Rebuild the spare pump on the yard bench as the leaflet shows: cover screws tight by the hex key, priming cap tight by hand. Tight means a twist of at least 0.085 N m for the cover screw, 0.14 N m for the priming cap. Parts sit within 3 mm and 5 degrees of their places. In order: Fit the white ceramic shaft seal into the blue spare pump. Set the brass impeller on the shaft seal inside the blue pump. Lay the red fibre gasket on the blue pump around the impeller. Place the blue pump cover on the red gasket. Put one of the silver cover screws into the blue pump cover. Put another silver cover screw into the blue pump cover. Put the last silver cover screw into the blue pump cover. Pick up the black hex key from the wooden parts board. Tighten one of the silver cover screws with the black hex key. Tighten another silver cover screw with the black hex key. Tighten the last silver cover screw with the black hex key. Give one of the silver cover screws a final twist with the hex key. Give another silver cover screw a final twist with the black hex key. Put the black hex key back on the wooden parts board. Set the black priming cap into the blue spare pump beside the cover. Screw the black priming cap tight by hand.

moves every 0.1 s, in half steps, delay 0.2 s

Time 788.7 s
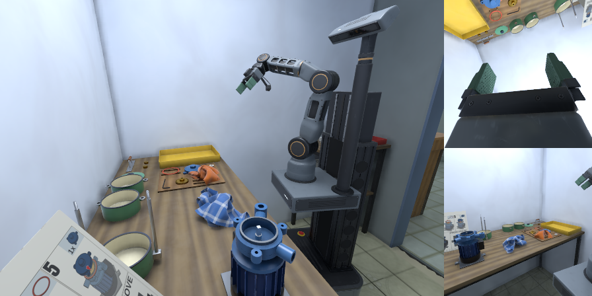C517 R529505517438567458537478410094e613498478

hold
B500500502
B500500506
B500500513
B501500521
B501500528
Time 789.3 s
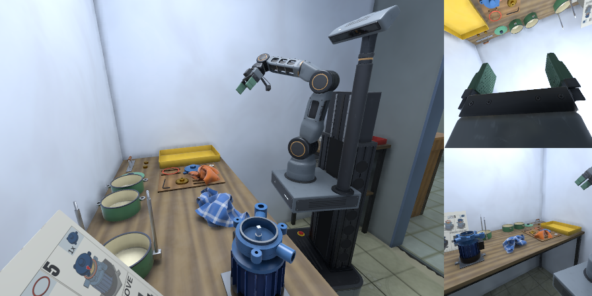C517 R528505516439567457539478410094e613498478

B501500533
B501500539
R499500498 B501500545
B501500551
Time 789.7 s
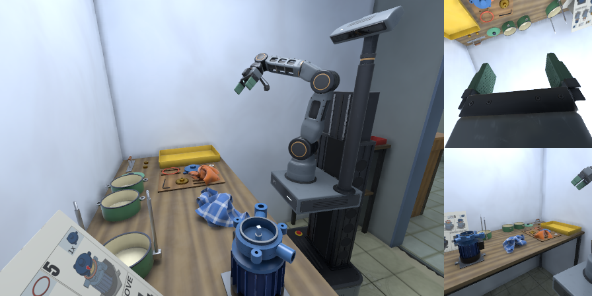C517 R526505507443567452547478414094e614498478

B501500555
B502500560
B502500565
B502500570
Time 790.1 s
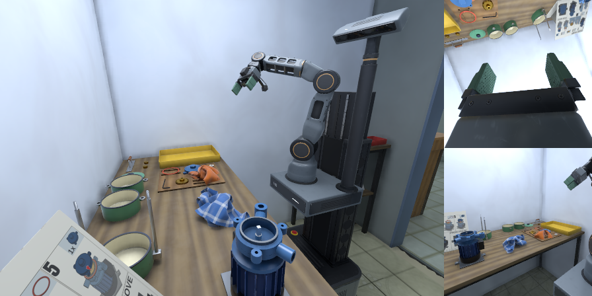C517 R524505492452567443560478423094e615498478

B502500573
B502500576
B502500580
R502500499 B502500583
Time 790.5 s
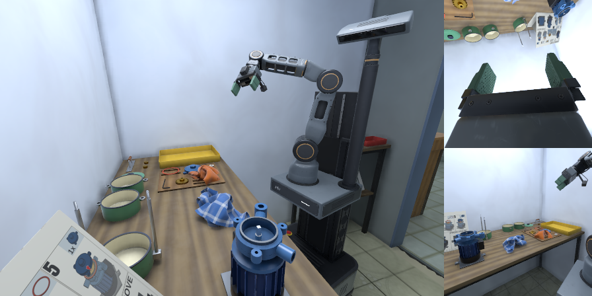C517 R525505472465567434575478438094e618498477

B502500584
B502500585
B502500586
B503500587
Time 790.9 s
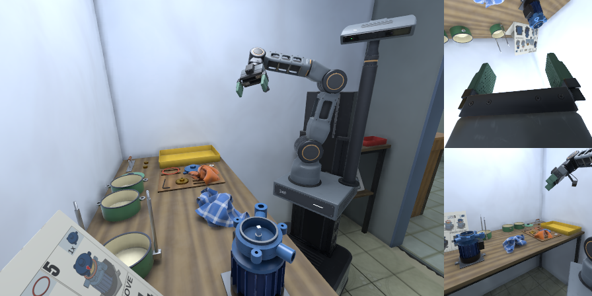C517 R532505449482567427588478458094e620498478

B503500587
B502500587
B502500585
B502500583
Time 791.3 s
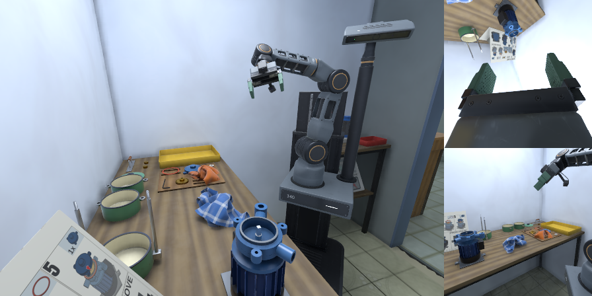C517 R545505429502567425596478482094e623498479

B502500581
B502500578
B502500575
B502500571
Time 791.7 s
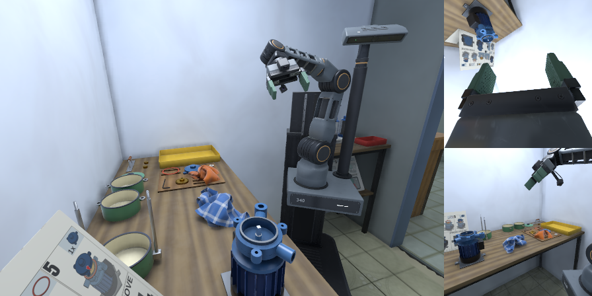C517 R561505414519567428597478506094e625498481

B502500566
B502500562
B502500558
B502500552
